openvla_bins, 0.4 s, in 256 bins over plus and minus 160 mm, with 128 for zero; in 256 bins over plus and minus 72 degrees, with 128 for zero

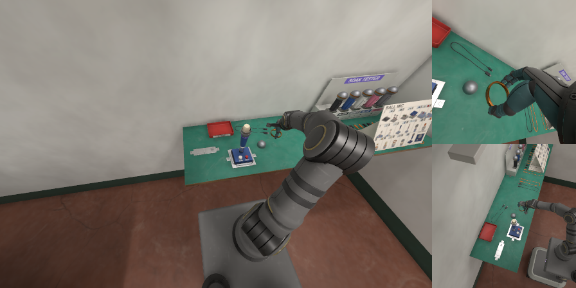R 329 -62 784, 2 63 78, 32 -74 59, 54, tips 12 7 105, 20 74 105, 6 74 105. Base. Camera 1558, 0 -63 -78

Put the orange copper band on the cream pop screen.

59 101 91 128 119 116 126 128 128 128 128 128 128 128 128 128 128 128 128
